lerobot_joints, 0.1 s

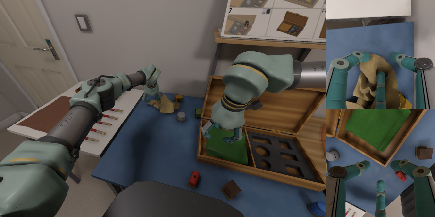R joints 114 27 -101 119 -110 97 60, 437 -83 171, 17 0 -99, -99 1 -17, 46, tips 0 -31 146, 27 15 147, -27 15 147. L joints 87 20 -97 45 -129 77 32, 758 273 38, 41 18 -89, 82 36 45, 46, tips 0 31 147, 27 -16 147, -27 -15 147. Torso joints 262. Base. Head 15 40. Camera 109 22 527, 74 20 -65, 26 -97 0
{"right_j1.pos": 114.3, "right_j2.pos": 27.2, "right_j3.pos": -100.6, "right_j4.pos": 118.5, "right_j5.pos": -110.2, "right_j6.pos": 96.7, "right_j7.pos": 60.4, "right_grip.pos": 32, "right_thumb_x.pos": 0.0, "right_thumb_y.pos": -31.0, "right_thumb_z.pos": 146.5, "right_index_x.pos": 26.8, "right_index_y.pos": 15.3, "right_index_z.pos": 146.6, "right_middle_x.pos": -26.7, "right_middle_y.pos": 15.4, "right_middle_z.pos": 146.6, "left_j1.pos": 87.5, "left_j2.pos": 20.4, "left_j3.pos": -97.5, "left_j4.pos": 45.0, "left_j5.pos": -129.3, "left_j6.pos": 77.1, "left_j7.pos": 32.5, "left_grip.pos": 32, "left_thumb_x.pos": 0.0, "left_thumb_y.pos": 30.8, "left_thumb_z.pos": 146.7, "left_index_x.pos": 26.7, "left_index_y.pos": -15.5, "left_index_z.pos": 146.6, "left_middle_x.pos": -26.9, "left_middle_y.pos": -15.4, "left_middle_z.pos": 146.5, "t1.pos": 261.9, "forward.pos": 0.0, "left.pos": 0.0, "turn_left.pos": 0.0, "pan.pos": 14.9, "tilt.pos": 39.9}

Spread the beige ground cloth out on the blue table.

{"right_j1.pos": 114.3, "right_j2.pos": 27.2, "right_j3.pos": -100.6, "right_j4.pos": 118.6, "right_j5.pos": -110.2, "right_j6.pos": 96.7, "right_j7.pos": 60.4, "right_grip.pos": 32, "right_thumb_x.pos": 0.0, "right_thumb_y.pos": -31.1, "right_thumb_z.pos": 146.4, "right_index_x.pos": 26.7, "right_index_y.pos": 15.6, "right_index_z.pos": 146.5, "right_middle_x.pos": -26.8, "right_middle_y.pos": 15.5, "right_middle_z.pos": 146.6, "left_j1.pos": 85.9, "left_j2.pos": 20.4, "left_j3.pos": -97.2, "left_j4.pos": 44.9, "left_j5.pos": -129.7, "left_j6.pos": 75.2, "left_j7.pos": 33.3, "left_grip.pos": 32, "left_thumb_x.pos": 0.0, "left_thumb_y.pos": 30.9, "left_thumb_z.pos": 146.7, "left_index_x.pos": 27.2, "left_index_y.pos": -16.0, "left_index_z.pos": 146.6, "left_middle_x.pos": -26.4, "left_middle_y.pos": -15.8, "left_middle_z.pos": 146.5, "t1.pos": 261.9, "forward.pos": 0.1, "left.pos": -0.1, "turn_left.pos": 0.0, "pan.pos": 14.9, "tilt.pos": 39.9}
